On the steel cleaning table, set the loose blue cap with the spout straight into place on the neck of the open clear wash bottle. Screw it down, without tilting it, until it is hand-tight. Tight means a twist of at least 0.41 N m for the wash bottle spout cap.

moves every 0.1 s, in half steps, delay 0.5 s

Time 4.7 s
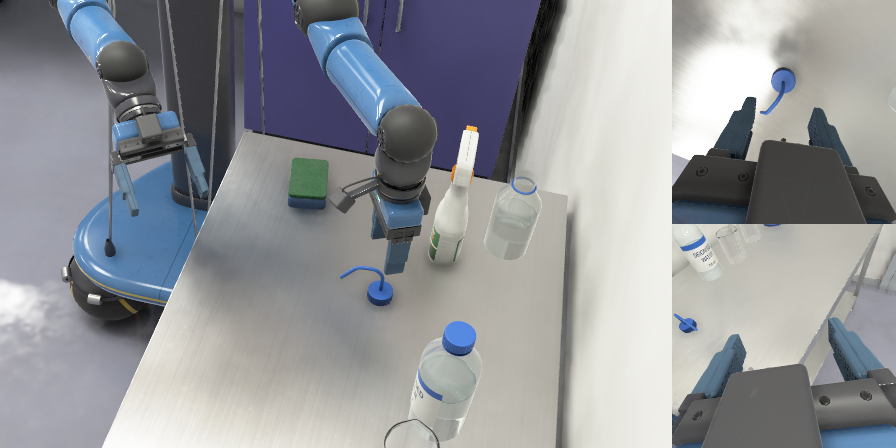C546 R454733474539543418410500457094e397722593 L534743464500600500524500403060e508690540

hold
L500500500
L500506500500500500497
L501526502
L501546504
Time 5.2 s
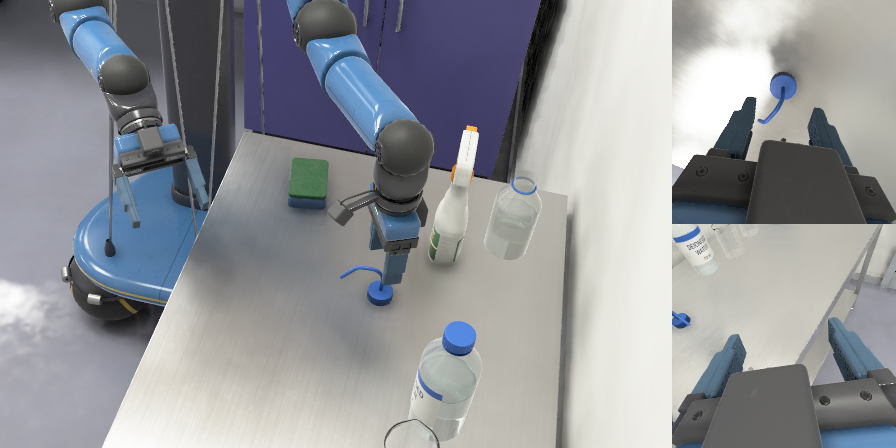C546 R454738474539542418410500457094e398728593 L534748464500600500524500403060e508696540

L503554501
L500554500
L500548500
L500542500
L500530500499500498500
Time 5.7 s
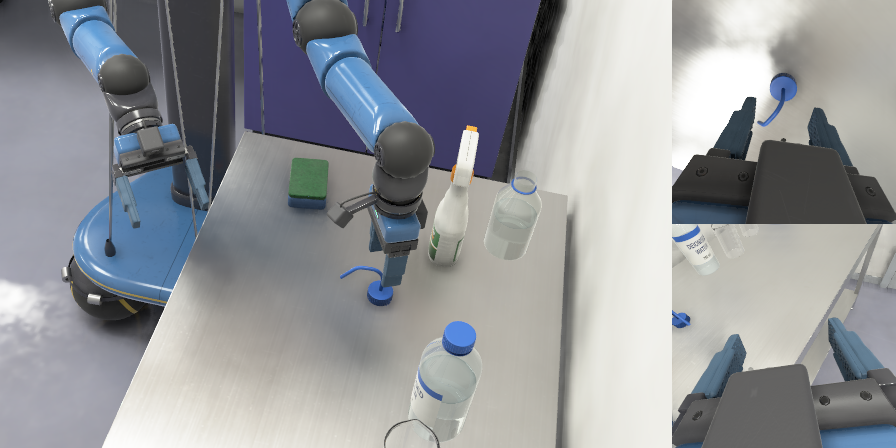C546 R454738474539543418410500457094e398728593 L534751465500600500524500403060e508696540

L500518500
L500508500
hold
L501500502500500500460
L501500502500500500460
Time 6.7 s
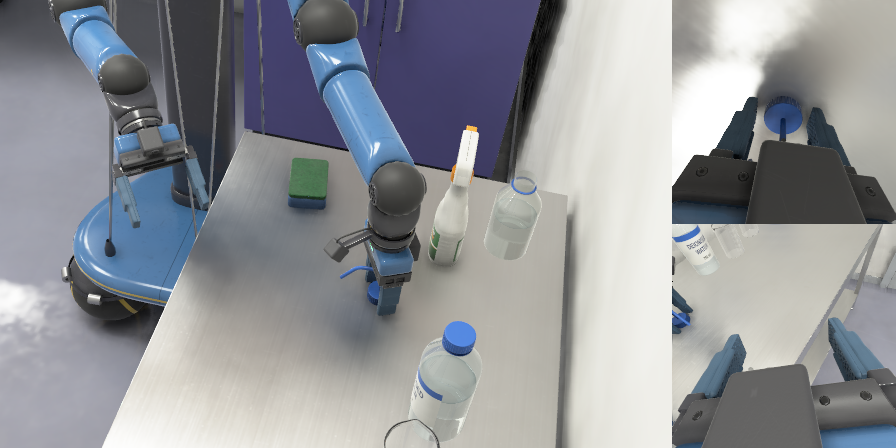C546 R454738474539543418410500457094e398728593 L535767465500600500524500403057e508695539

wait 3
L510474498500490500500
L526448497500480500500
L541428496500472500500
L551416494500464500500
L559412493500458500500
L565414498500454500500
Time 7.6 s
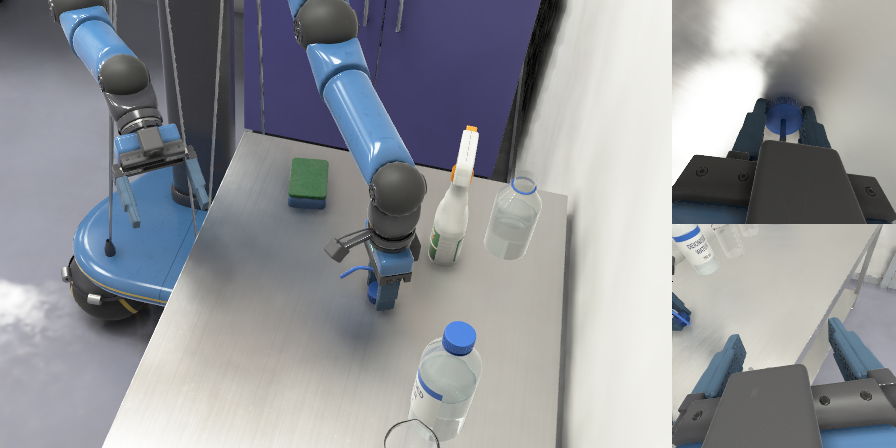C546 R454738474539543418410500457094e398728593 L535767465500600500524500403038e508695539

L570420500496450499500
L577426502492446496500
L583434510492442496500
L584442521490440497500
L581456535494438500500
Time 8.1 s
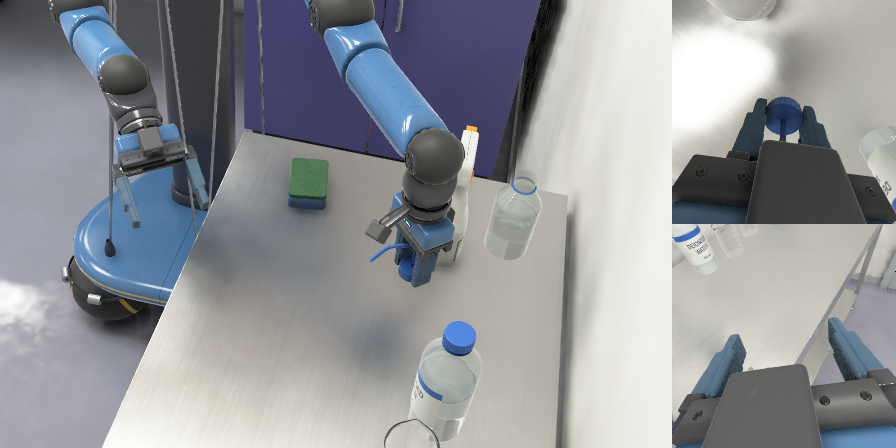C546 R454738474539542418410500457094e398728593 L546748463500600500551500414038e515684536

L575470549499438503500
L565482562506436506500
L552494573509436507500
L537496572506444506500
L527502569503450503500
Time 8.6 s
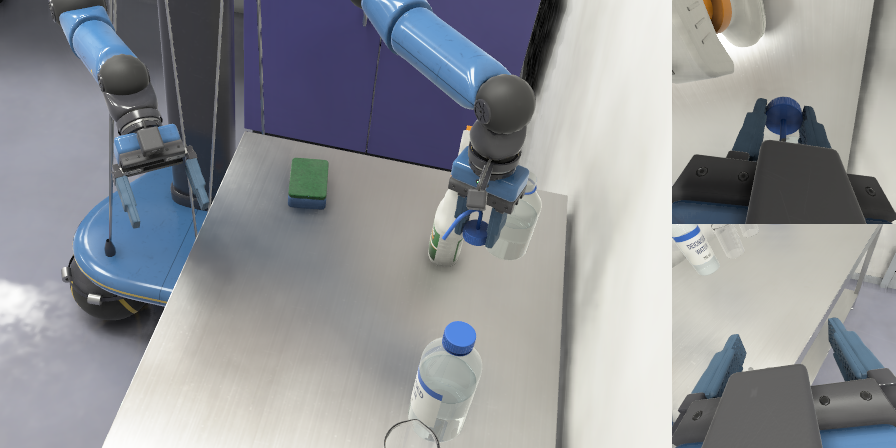C546 R454738474539542418410500457094e398728593 L570727466504600494591494458038e528671539

L521502565502452499500
L516504560502458499500
L510504545500468500500
L504502522
hold
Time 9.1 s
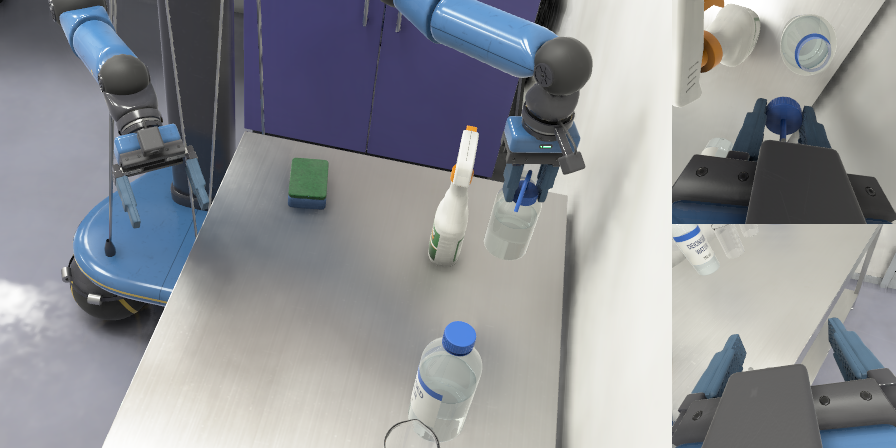C546 R454738474539543418410500457094e398728593 L585724484500600499599500515038e536679547

hold
hold
L500500500500500500500
L498504501
L496512501
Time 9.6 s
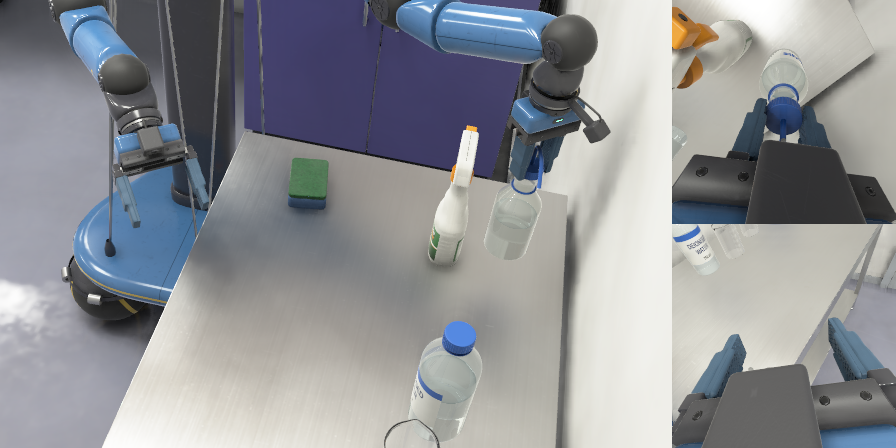C546 R454738474539542418410500457094e398728593 L589725495501600500591500542038e537688552

L496520501
L498524501
L500522500
L500524500
L500528500
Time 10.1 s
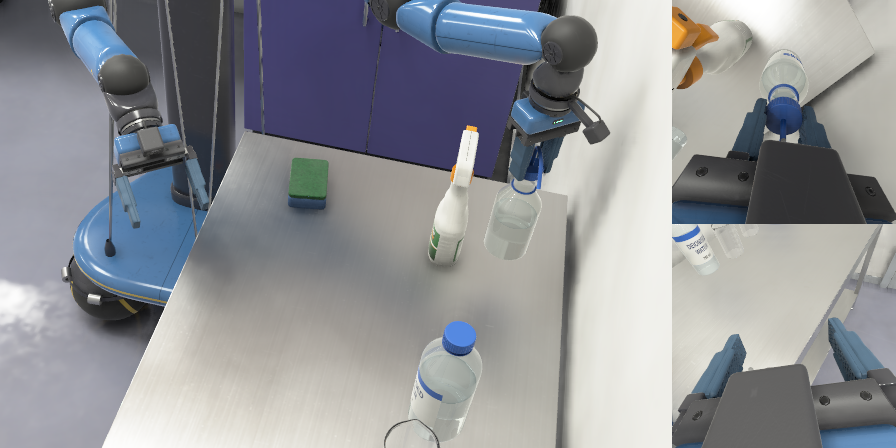C546 R454738474539543418410500457094e398728593 L589725495501600500591500542038e537688552

L502522499
hold
R502500499
hold
L500512500500510500500
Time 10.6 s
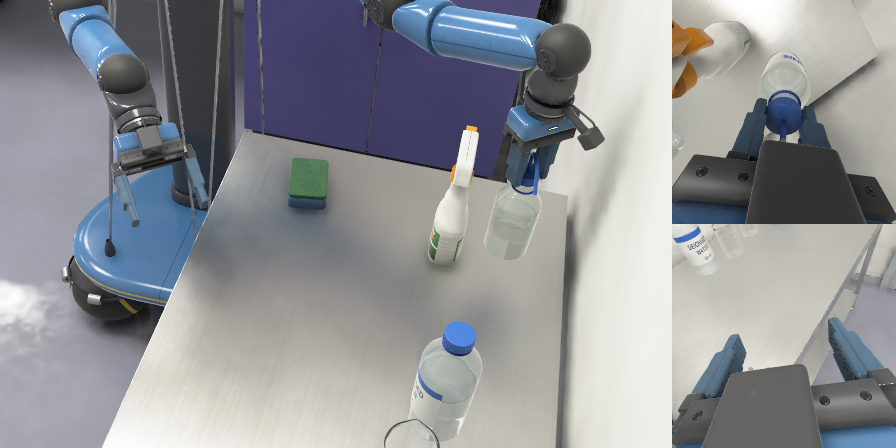C546 R454737475539542418410500457094e398728593 L588731495501600500591499542038e536691553

L502512499500534500500
L502512499500562500500
L501512497500588500500
L499510498500602500500
L500510500500606500500
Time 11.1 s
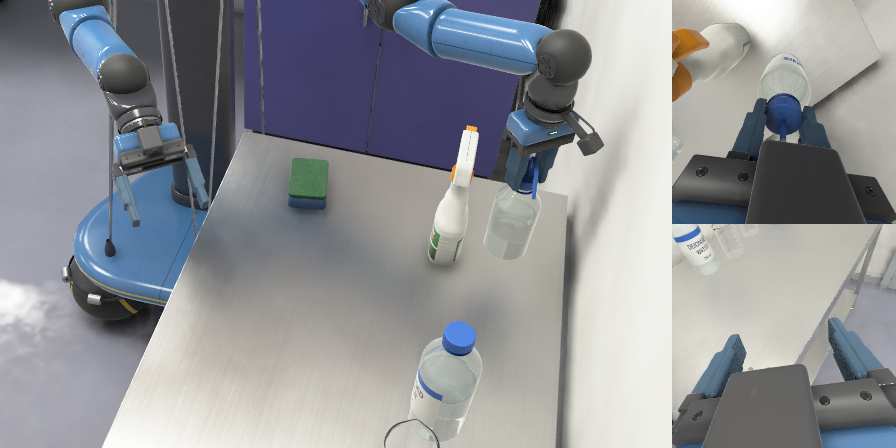C546 R454738475539542418410500457094e398728593 L588731495500600500591500542038e537691553

L500510500500608500500
L502510499500608500500
L502510499502608499500
L500510500500608500500
L500510500500608500500
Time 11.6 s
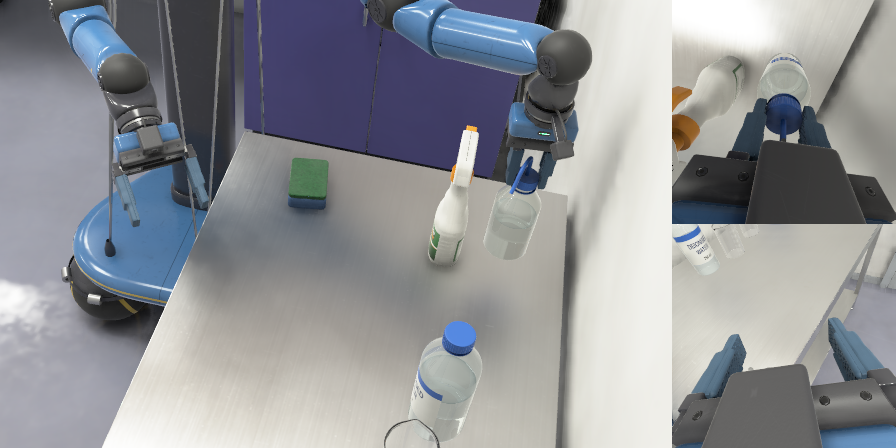C546 R454738475539542418410500457094e398728593 L588731495500600500598500480038e537691553

L501510497502608499500
L501508497502606499500
L500508500500606500500
L500508500500608500500
L500508500502608499500
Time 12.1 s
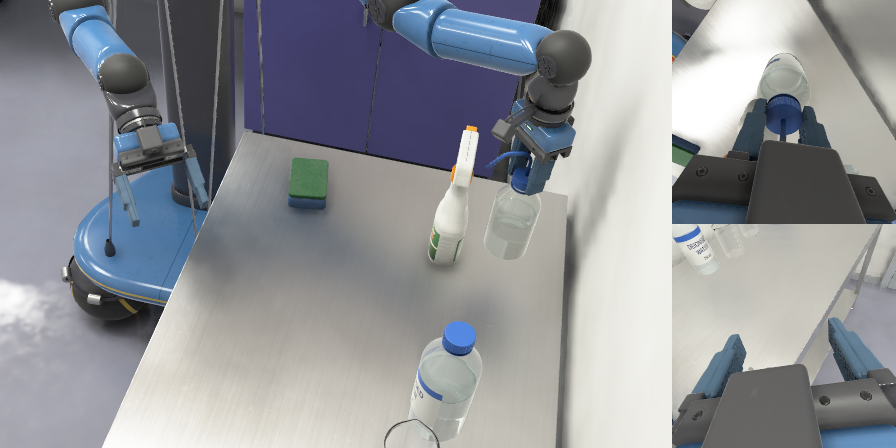C546 R454738475539542418410500457094e398728593 L588731495500600500524499403038e536691553

L500508500502608499500
L500508500500608500500
L500508500500608500500
L500508500502608499500
L500506500502598499500
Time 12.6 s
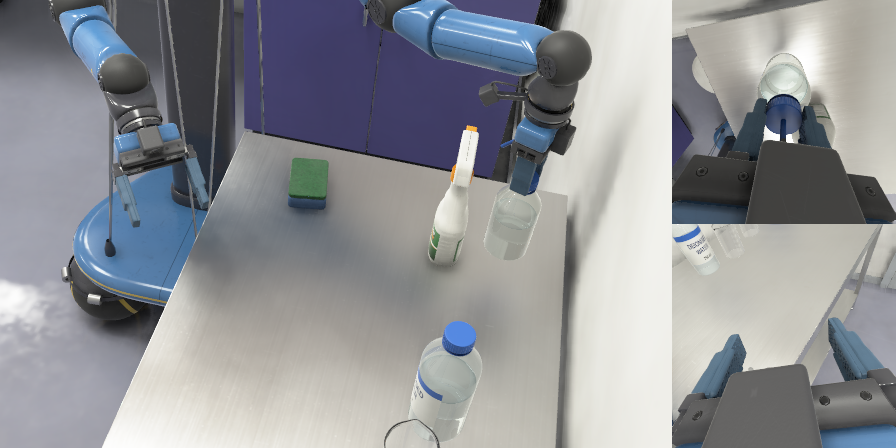C546 R454738474539542418410500457094e398728593 L588731495500600500438500422038e537691553

L500506500502580499500
L500506500500554500500
L500506500500526500500
hold
hold
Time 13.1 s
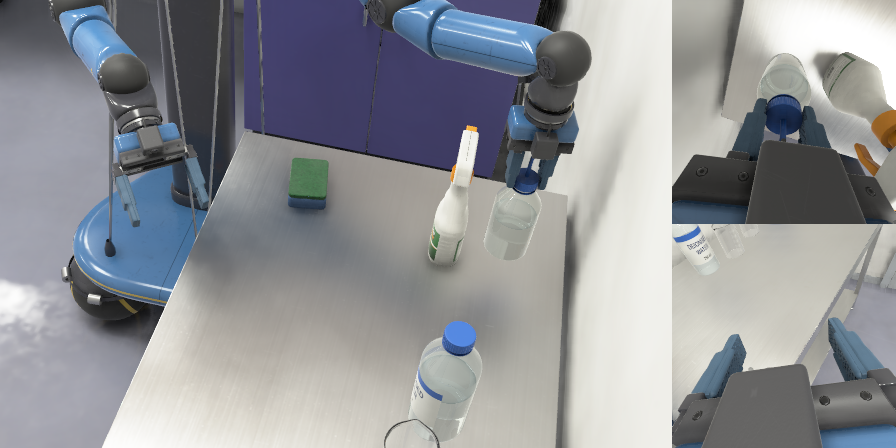C546 R454738475539542418410500457094e398728593 L588731495500600500401500512038e536691553

L498486494
R502502499498498501500 L494470483
R502502499 L488468455
R500500500500500500500 L477482432
R500500500 L467488421497500499500
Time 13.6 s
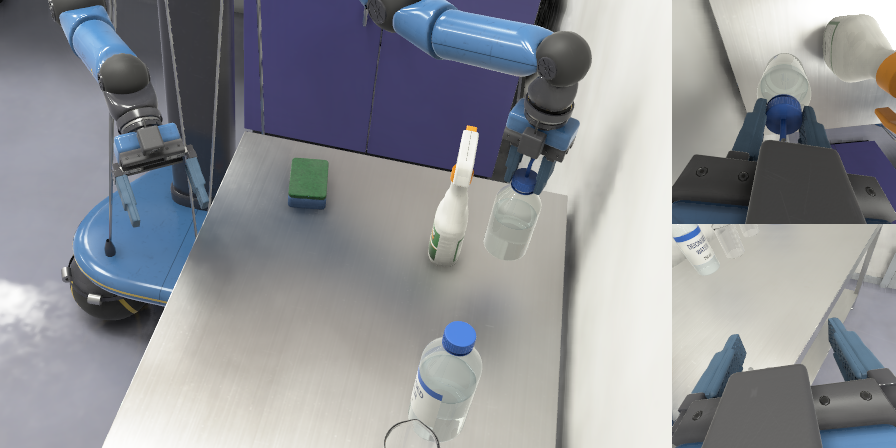C546 R454738475539542418410500457094e398728593 L588731495500600500414500552038e536691553

R502502499 L461492423494500496500
L453494428492500495500
R503500501 L444494435492500495500
R503500501 L433494445
R503500501 L422496454
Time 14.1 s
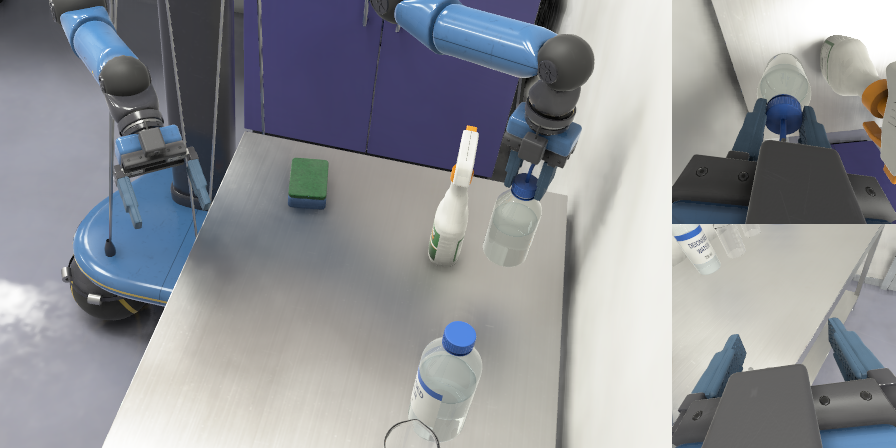C546 R455738474539542418410500457094e398728593 L585727484500600500414500552038e535676545

R502500499 L411498460503500503500
R502500499 L404496465506500504500
L400494470506500504500
R503500501 L398496477505500502500
R503500501500498500500 L398496484503500503500
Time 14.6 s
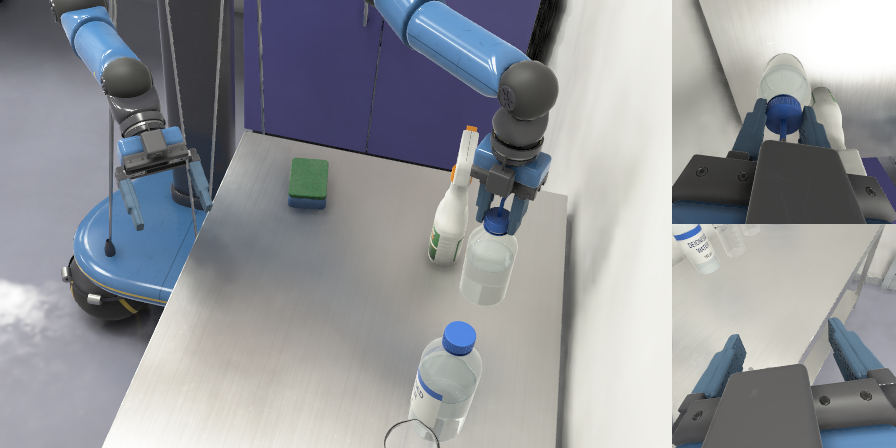C546 R456739474539542418410500457094e398728593 L569727466504600495415506552038e525671537

R503500501 L399498486501500502500
R502500499 L398498488
L397498493
R503500501 L397498497
R503500501 L397496499
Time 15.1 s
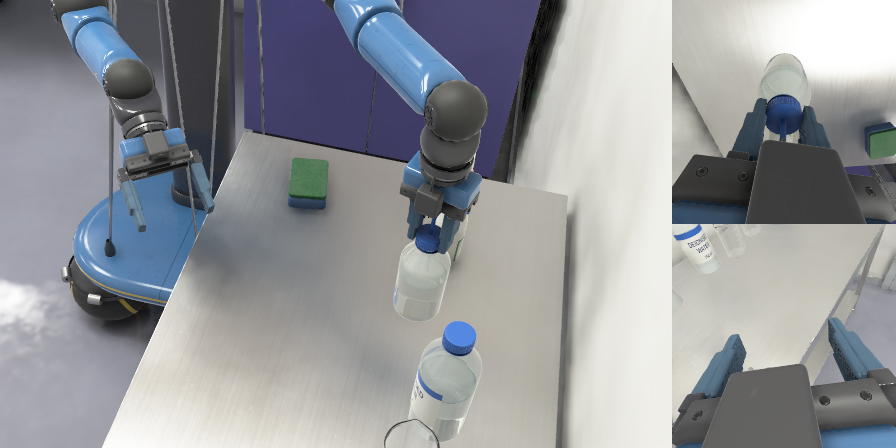C546 R457739474539542418410500456094e399727592 L542727457501600500414501552038e512674532

R503500501 L398496501
R503500501 L397496503
R503500501 L398498505
R502500499 L398498507
R503500501 L396498508
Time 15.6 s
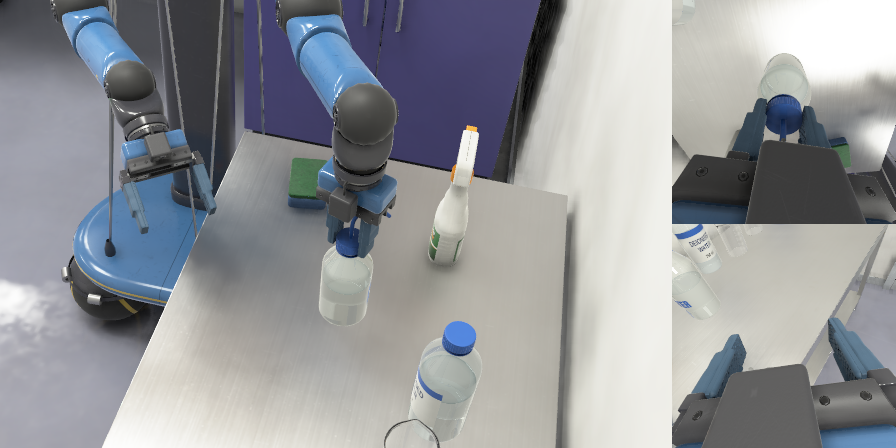C546 R457739473540542419410500456094e399727592 L516727455500600500414500552038e500684531

R503500501 L399496509
R503500501 L409496507
L424498508
L455496506
hold
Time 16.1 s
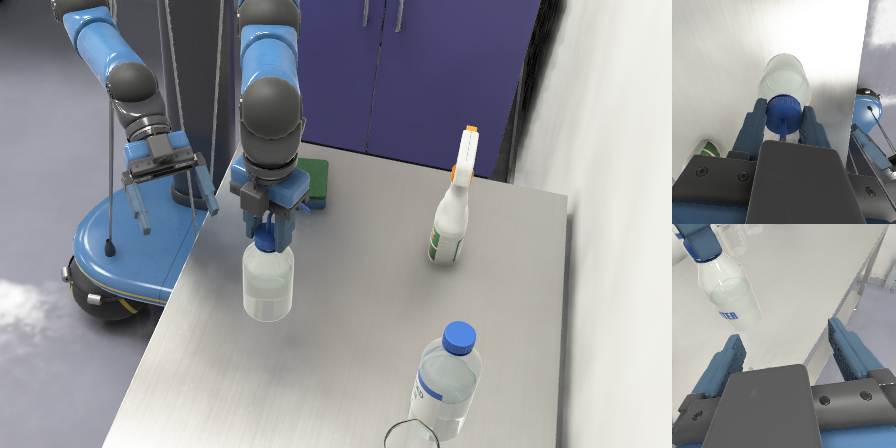C546 R458740473540542419410500456094e399727592 L488727455500600500414500552038e485691532

hold
hold
hold
hold
L499496503
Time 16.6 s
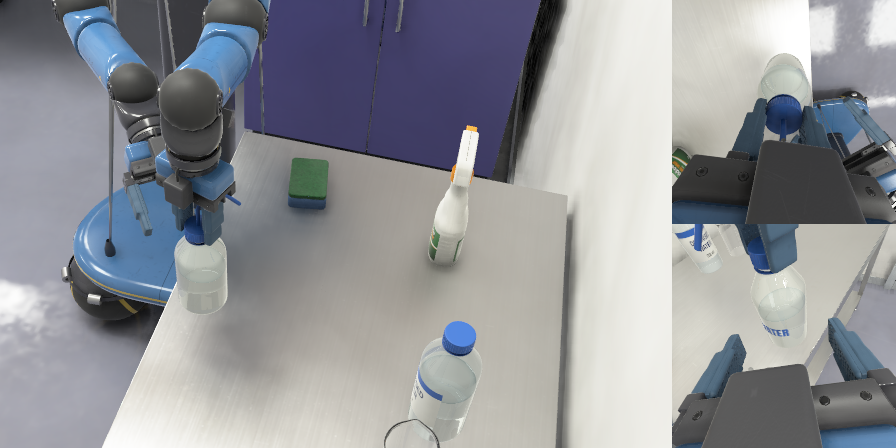C546 R458740473540542419410500456094e400727591 L466727457500600500414500552038e473692533

R496498501
L499496503
hold
hold
R513512476
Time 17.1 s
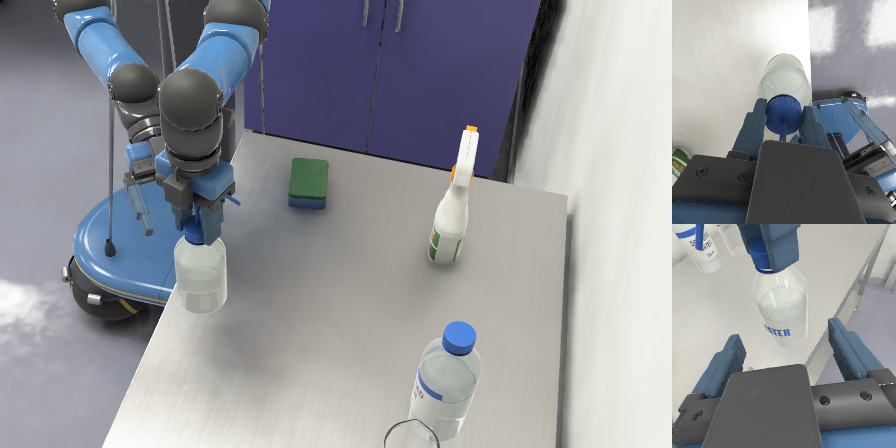C546 R459740473540542419410500456094e400727591 L466727457500600500414500552038e474692533

R524526449
R531530438
R531532438
R528526447
R520518461
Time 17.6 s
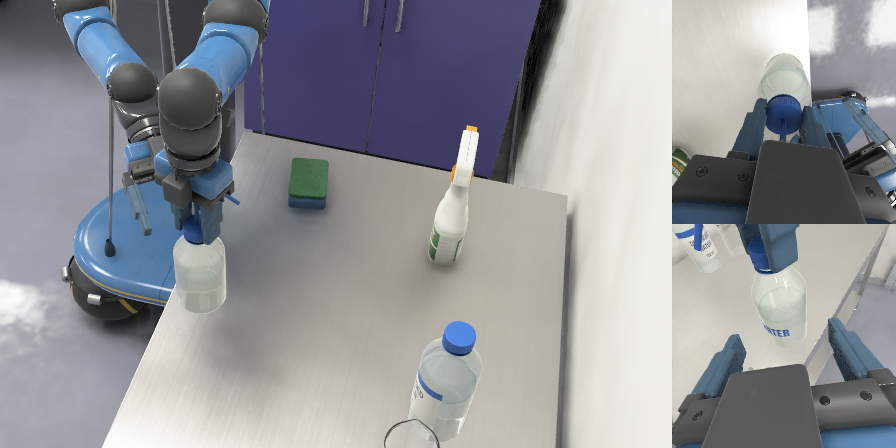C546 R458740472540542419410500456094e400725590 L466727457500600500414500552038e473692533

R511508479
hold
hold
R499500503500500500460
R500500500500500500460
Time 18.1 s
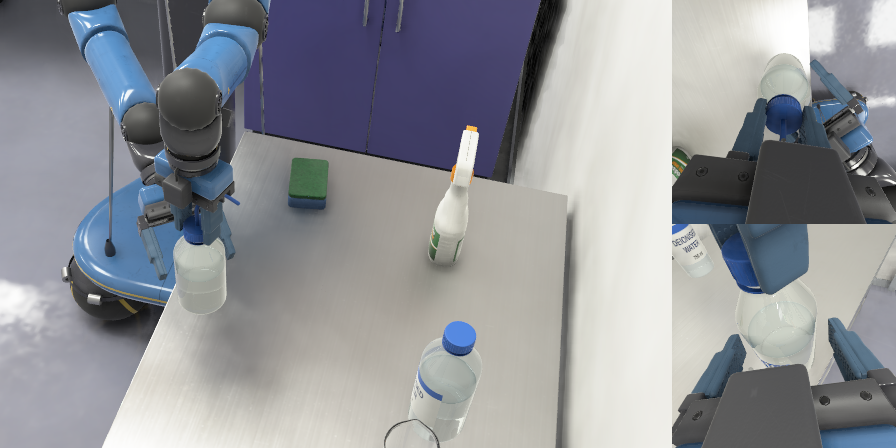C546 R466748457540542419410500456094e407711576 L466727457500600500414500552038e473692533

R500498500500500500460
hold
hold
R499498503500500500460
R499498503500500500490
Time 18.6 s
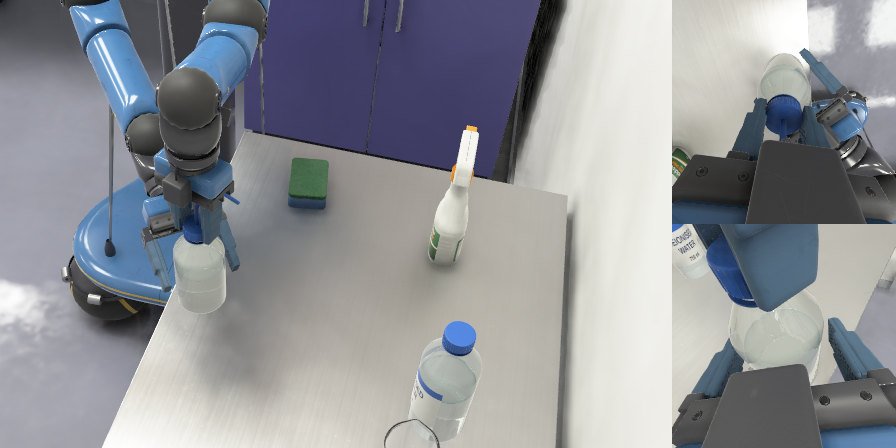C546 R467750454540542419410500456094e409705572 L466727457500600500414500552038e473692533

R498498501500500500490
R500498500500500500490
hold
hold
hold
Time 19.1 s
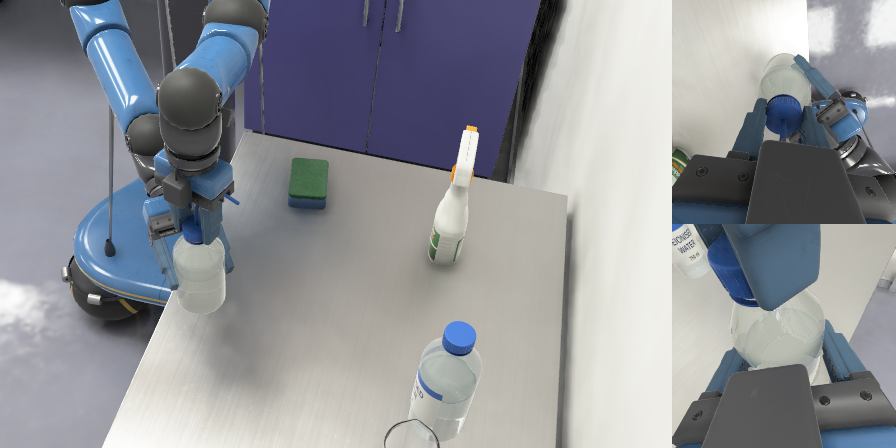C546 R467750454540542419410500456074e409705572 L466727457500600500414500552038e473692533

hold
L501496502500546500500
L501496502500592500500
L501496502499604498500
L501496502501598497500
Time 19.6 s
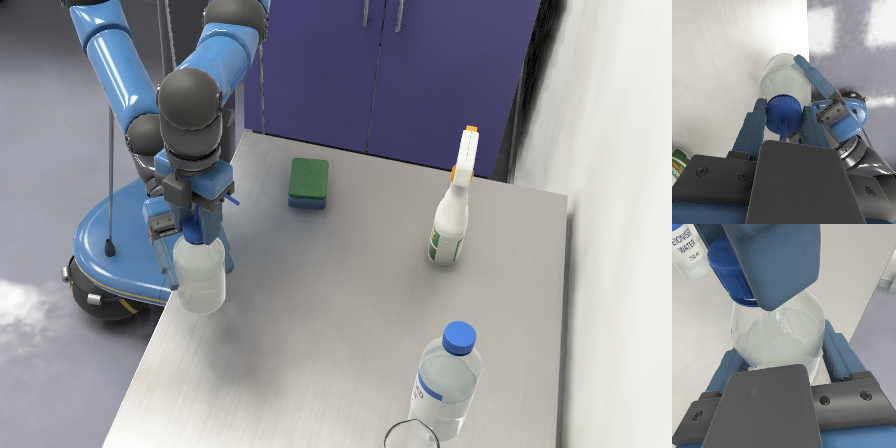C546 R467750454540542419410500456074e409705572 L466727457500600500414500552038e474692533

L501496504501564497500
R501500504 L501496504501528497500
hold
hold
R505500502501492497521
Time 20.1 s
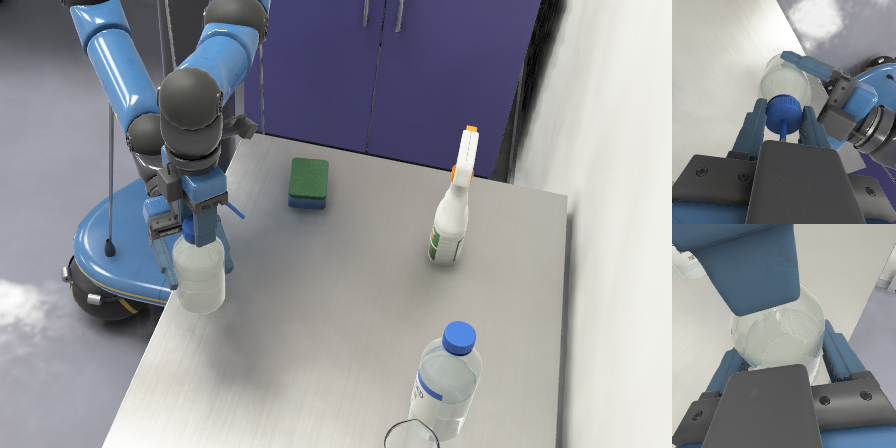C546 R467749454539542418410499457074e409705572 L466727457499600500452500588038e474692533

hold
hold
hold
hold
hold
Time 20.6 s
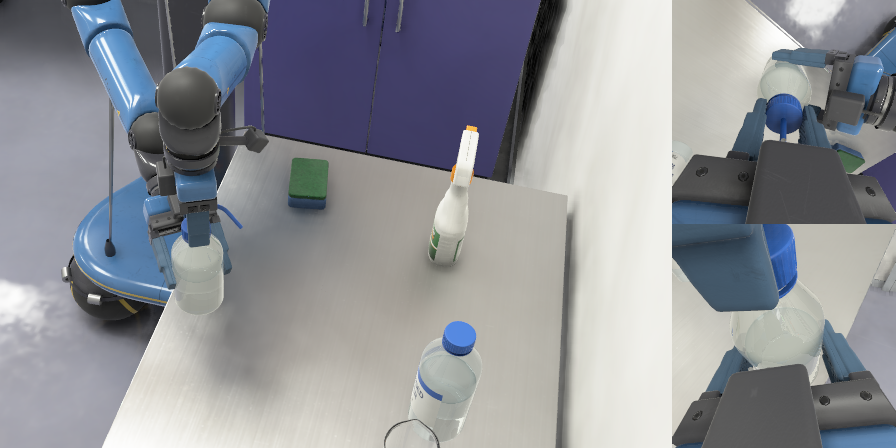C546 R466749454537542417409499459073e410705572 L466727457500600500476500597038e473692533

R500498506
R493490522500498500500
R484480538
R476472551 L510496503
R468464565 L536494500
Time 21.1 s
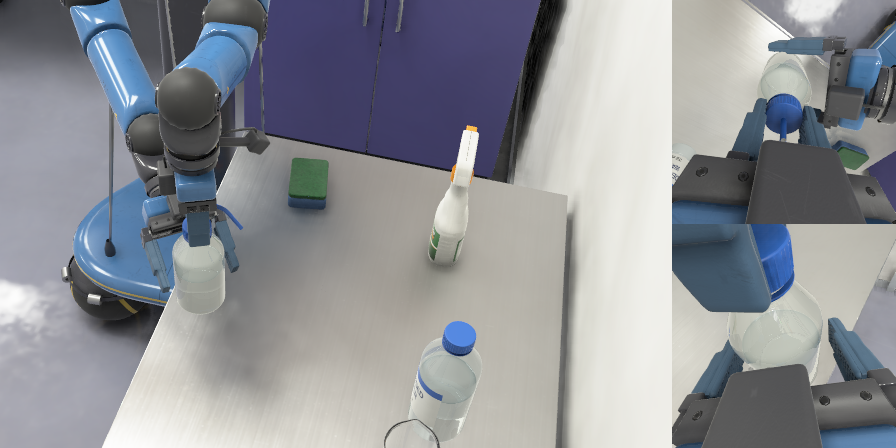C546 R467750454539542418410500457094e409705572 L466727457501600500480500598038e473692533

R463462573 L564496496500498500500
R468464569 L583496495
R475470554 L592496494500498500500
R487484528 L593496494
L594496496498498501500
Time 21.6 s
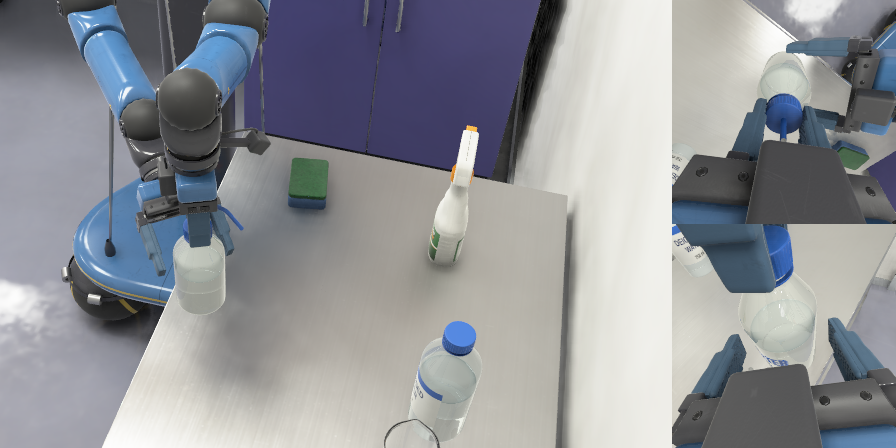C546 R464746461540542419410500456094e405717581 L467727457501600500480500598038e474692533

L595498497
L593496498500498500500
L594494500499496498500
L594494502
L593496504
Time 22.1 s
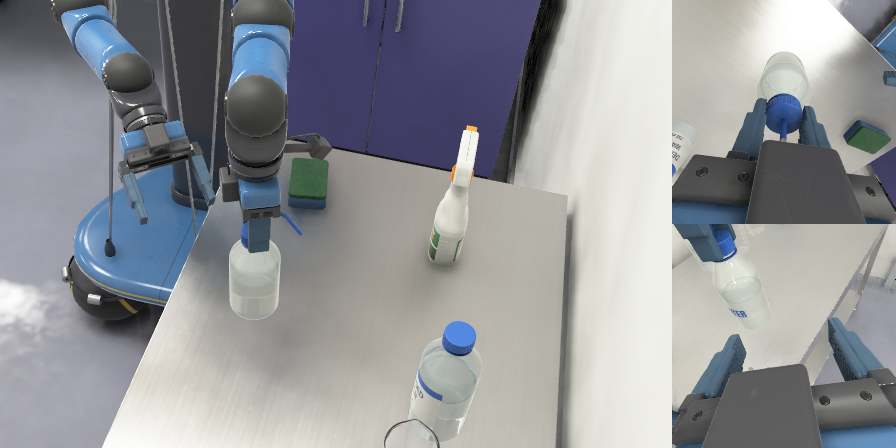C546 R456738477540542419410500455094e398729595 L489727455500600501478500598038e485690532

L592494507500498500500
L593496509
L593496511
R499498503 L593494515499498498500
L592494520497496499500
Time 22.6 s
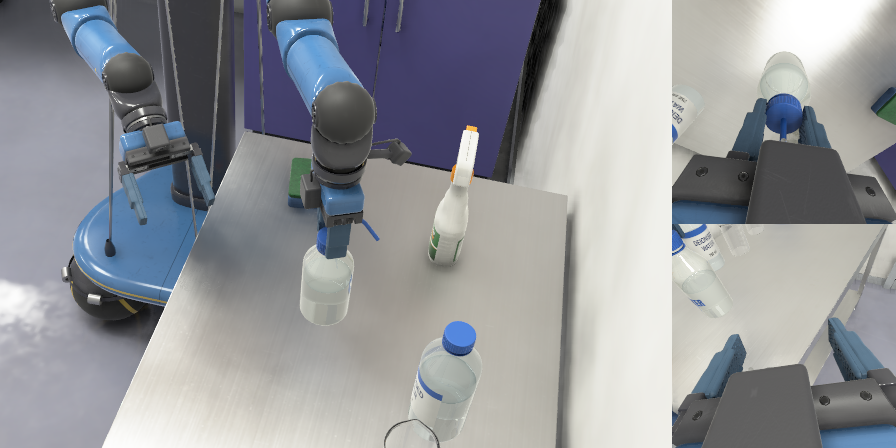C546 R456738477540542419410500456094e398729595 L515727455500600500476500597038e499685531

L591494522495498498500
L590494525492498496500
L590496531494498496500
L588498536496498495500
L582494545
